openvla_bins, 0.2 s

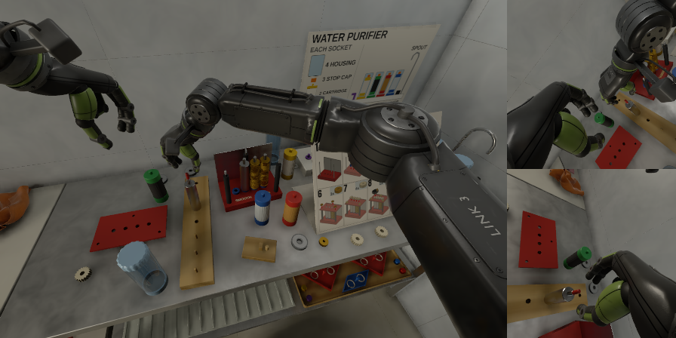R -173 -11 561, 4 65 76, -93 -26 27, 43, tips 15 18 125, 23 76 126, 6 76 125, -10 41 66, -21 39 59. L -244 -63 387, 0 72 70, -20 68 -70, 35, tips 15 -22 124, 24 -72 126, 6 -72 125, -10 -40 66, -21 -39 60. Base. Head 2 43. Camera 1402, 0 -72 -69

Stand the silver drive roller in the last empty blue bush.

128 141 141 128 127 128 113 128 128 128 128 128 128 128 128 128 128 128 128 128 128 128 128 128 128 128 128 128 94 128 128 128 128 128 128 128 128 128 128 128 128 128 128 128 128 128 128 128 128
